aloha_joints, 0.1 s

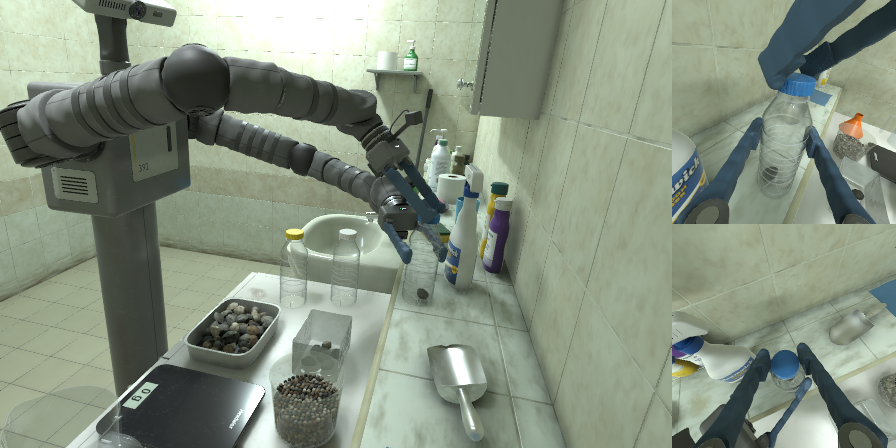R joints 109 12 -110 76 -140 86 63, 757 -79 202, 69 -21 -69, -30 -95 -1, 41. L joints 71 19 -79 60 -45 30 -82, 754 -78 108, 42 -88 -22, -90 -43 0, 61. Camera 724 -892 430, -18 93 -32, 98 21 6
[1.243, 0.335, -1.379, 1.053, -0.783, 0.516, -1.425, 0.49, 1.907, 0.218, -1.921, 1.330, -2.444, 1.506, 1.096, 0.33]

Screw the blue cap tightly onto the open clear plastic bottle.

[1.245, 0.342, -1.390, 1.069, -0.783, 0.488, -1.400, 0.46, 1.907, 0.207, -1.929, 1.316, -2.442, 1.519, 1.093, 0.56]
